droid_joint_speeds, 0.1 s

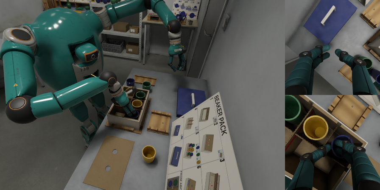R joints 69 46 -60 110 -119 74 -74, 477 -54 74, 28 27 -92, 84 -53 10, 8, tips 0 -12 145, 12 14 146, -12 13 146. L joints 106 77 -101 96 -81 57 -83, 558 308 184, 30 -8 -95, -52 -85 -9, 12, tips 0 15 146, 12 -14 146, -12 -14 147. Torso joints 474. Base. Camera 792 -452 645, -39 63 -67, 83 55 3

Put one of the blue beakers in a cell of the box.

[0.00, 0.00, 0.00, 0.00, 0.00, 0.00, 0.00, 0.89, 0.000, 0.000, 0.000, 0.000, 0.000, 0.000, 0.000, 0.000, 0.000, 0.00, 0.00, 0.00, 0.00, 0.00, 0.00, 0.00, 0.90, 0.000, 0.000, 0.000, 0.000, 0.000, 0.000, 0.000, 0.000, 0.000, 0.000, 0.000, 0.000, 0.00]
